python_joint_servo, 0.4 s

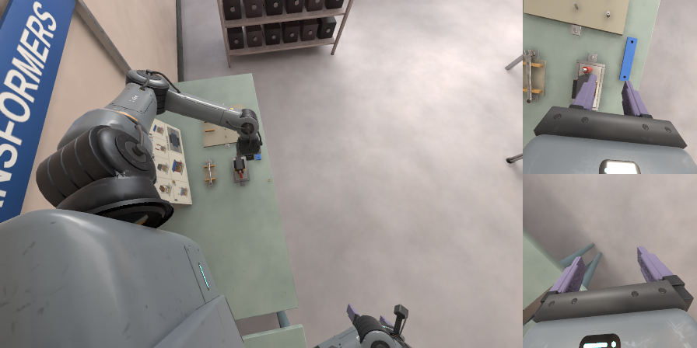R joints -4 -6 5 106 59 -94 72, 398 -280 142, 18 14 -97, 68 -73 2, 94. L joints 15 64 -50 103 -65 -52 3, 332 448 114, 10 34 -94, 95 -31 -1, 47. Torso joints 615. Base. Head 62 69. Camera 186 49 923, 17 32 -93, 88 -47 0
right.servo_j([-0.074, -0.111, 0.081, 1.853, 1.036, -1.638, 1.260])
right.gripper.move(0.094)
left.servo_j([0.264, 1.122, -0.868, 1.805, -1.135, -0.909, 0.060])
left.gripper.move(0.047)
torso.move(0.615)
base.move(0.000, 0.000, 0.000)
head.move(1.084, 1.200)

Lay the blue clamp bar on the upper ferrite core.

right.servo_j([-0.074, -0.110, 0.081, 1.853, 1.036, -1.639, 1.260])
left.servo_j([0.347, 1.020, -0.927, 1.511, -0.901, -0.913, -0.251])
head.move(1.082, 1.199)
